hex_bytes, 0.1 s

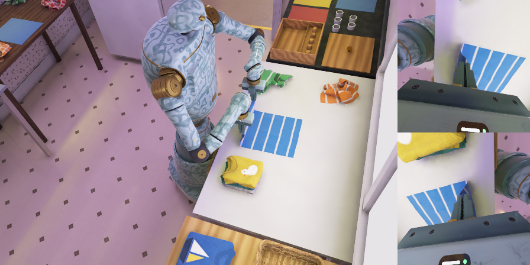R 58 1350 1039, 2 100 -1, -93 2 37, 3. L 133 1349 1246, 2 100 -1, 93 -2 -35, 2. Base. Camera 2279, -9 79 61, 99 11 0

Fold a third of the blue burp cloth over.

8067A183577580A7FFF3780A86284188C7F87FEF6F800800800
